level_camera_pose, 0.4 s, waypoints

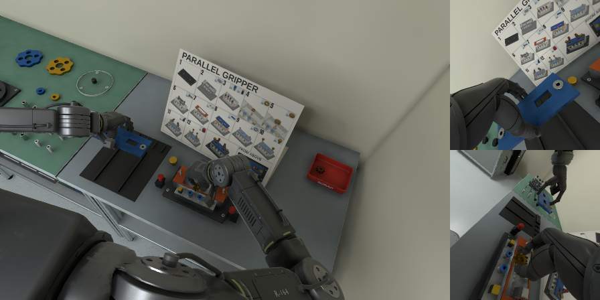R -34 771 375, 1 100 -1, -80 1 60, 10, tips 13 24 104, 14 55 105, 6 38 53, -8 35 48, -18 34 44. L -261 728 504, 0 100 0, -42 0 -91, 54, tips 13 -4 105, 20 -71 106, 5 -71 105, -9 -36 47, -18 -35 43. Base. Camera 876, 5 84 54, 100 -6 0
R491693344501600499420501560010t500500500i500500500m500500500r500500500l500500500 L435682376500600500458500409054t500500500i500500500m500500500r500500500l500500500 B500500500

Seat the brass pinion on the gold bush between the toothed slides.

R494698352500600500409500542000t502517495i502484495r500501499l500501499 L435682376500600500458500409040t501472497i500513498m499513498r500501500
